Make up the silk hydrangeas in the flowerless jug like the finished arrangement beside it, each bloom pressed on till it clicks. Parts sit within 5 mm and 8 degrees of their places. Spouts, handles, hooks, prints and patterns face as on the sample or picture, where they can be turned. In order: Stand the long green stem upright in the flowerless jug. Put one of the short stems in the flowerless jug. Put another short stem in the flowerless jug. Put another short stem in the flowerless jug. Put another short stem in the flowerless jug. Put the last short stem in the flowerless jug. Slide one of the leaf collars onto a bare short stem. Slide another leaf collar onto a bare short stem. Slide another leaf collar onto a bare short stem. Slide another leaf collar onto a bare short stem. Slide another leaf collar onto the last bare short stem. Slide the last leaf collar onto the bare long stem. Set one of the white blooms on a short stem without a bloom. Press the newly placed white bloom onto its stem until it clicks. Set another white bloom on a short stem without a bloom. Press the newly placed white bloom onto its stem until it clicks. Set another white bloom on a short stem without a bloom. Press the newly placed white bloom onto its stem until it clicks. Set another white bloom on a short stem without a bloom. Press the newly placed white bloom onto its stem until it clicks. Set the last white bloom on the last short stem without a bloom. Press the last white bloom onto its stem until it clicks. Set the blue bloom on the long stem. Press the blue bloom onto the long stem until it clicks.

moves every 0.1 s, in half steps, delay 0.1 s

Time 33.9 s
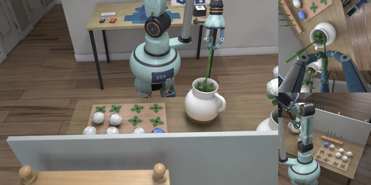C539 R577642503493595468581524553007t500489646i511506646m490506645e514543560

R489506495t501517490
R493506495t501517490
R494508495t501517490
Rt501517490
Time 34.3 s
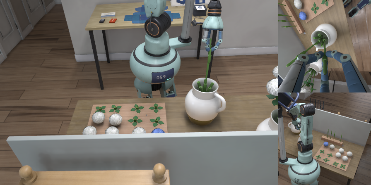C539 R575644502492594468581525553007t500489646i511506646m490506645e514543560

Rt501517490
Rt501517490m517491489
Rt501518490i477486483
Rt501518490
R500502500t501517490
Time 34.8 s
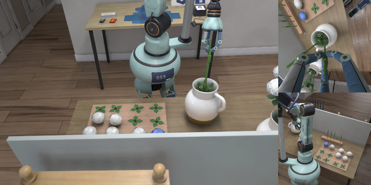C539 R575644502492594468581525553007t500489646i511506646m490506645e514543560

R500506498t501517490i477485483
R498508498t501517490
R498510496t501517490
R500510496t501517490
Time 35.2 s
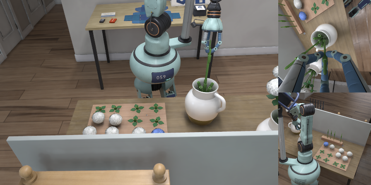C539 R575646502492594468581525553007t500489646i511506646m490506645e515543560

R500510496t501517490
R498510496t501517490
R498510496t502517490
R498510496t502517490
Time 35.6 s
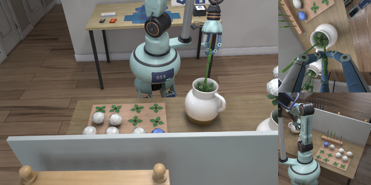C539 R575648501492594468581525553007t500489646i511506646m490506645e517543559

R498510496t502517490
R498510496t502517490
R500510498t502517490
R500510498t502517490m517491490
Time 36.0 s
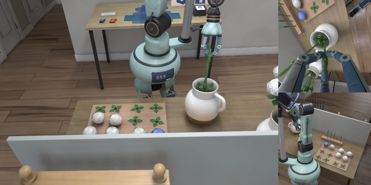C539 R575650500492594468581525553007t500489646i511506646m490506645e518543558

R500512496t502517490
R498512496t502517490
R498510496t502517490
R498510496t502517490
